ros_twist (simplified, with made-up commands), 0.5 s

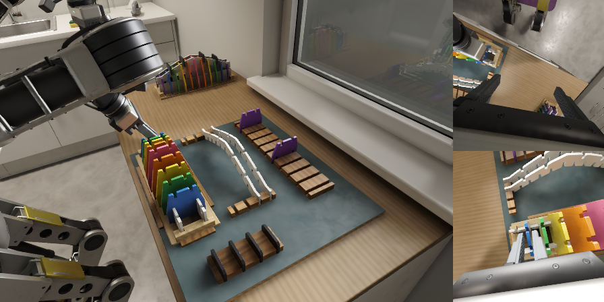R 406 -101 106, 49 -11 -86, -22 -98 0, 16. L 391 104 294, 0 0 -100, 0 100 0, 110. Base. Camera 179 -728 528, 48 63 -61, 77 -64 -5

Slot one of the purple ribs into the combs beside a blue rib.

right_twist: {linear: {x: 0.087, y: -0.020, z: 0.047}, angular: {x: -0.01, y: -0.02, z: 0.00}}
right_gripper: {position: 0.016}
left_twist: {linear: {x: 0.000, y: 0.000, z: 0.000}, angular: {x: 0.00, y: 0.00, z: 0.00}}
left_gripper: {position: 0.110}
cmd_vel: {linear: {x: 0.000, y: 0.000}, angular: {z: 0.000}}
